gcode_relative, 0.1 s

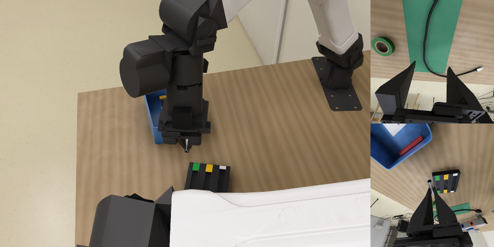R 408 -55 75, 3 26 -97, -100 9 -1, 8. L 398 292 109, 2 0 -100, -6 100 0, 75. Camera 392 412 599, 3 -70 -71, -100 0 -4

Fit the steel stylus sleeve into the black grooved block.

T1 G91 G1 X-4.8 Y15.6 Z-5.5 A0.2 B-0.1 C-0.7 S6.1
